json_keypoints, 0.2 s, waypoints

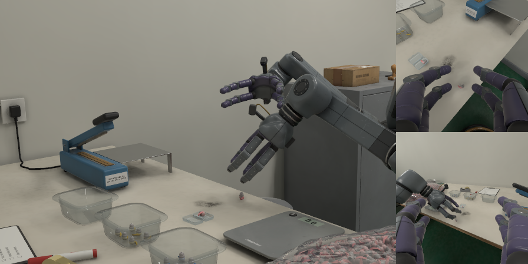R 579 -62 238, 28 95 -12, 96 -29 -2, 151, tips 22 -87 176, 22 87 176, -22 87 176, -22 -87 176. L 598 169 83, 67 -2 -74, -3 -100 0, 46, tips 22 33 176, 22 -33 176, -22 -32 176, -22 32 176. Camera 495 1529 469, 15 -97 -20, -99 -15 -3
{"right": {"points": [545.2, -176.2, 252.5, 497.0, -37.5, 239.5, 661.1, -86.7, 235.7], "thumb": [22.1, -87.4, 176.0], "index": [22.1, 87.2, 176.1], "middle": [-22.1, 87.2, 176.1], "ring": [-22.1, -87.2, 176.1]}, "left": {"points": [518.2, 171.3, 172.6, 597.5, 136.1, 83.4, 599.2, 202.5, 83.4], "thumb": [22.1, 33.0, 176.2], "index": [22.1, -32.6, 176.2], "middle": [-22.1, -32.4, 175.8], "ring": [-22.1, 32.5, 175.8]}}

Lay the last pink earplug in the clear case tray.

{"right": {"points": [545.1, -176.0, 252.6, 497.0, -37.2, 239.6, 661.0, -86.4, 235.7]}, "left": {"points": [514.7, 171.2, 163.1, 598.3, 141.6, 77.6, 599.7, 197.1, 77.8], "thumb": [22.1, 30.0, 175.2], "index": [22.1, -28.6, 175.2], "middle": [-22.1, -29.4, 174.8], "ring": [-22.1, 29.5, 174.8]}}
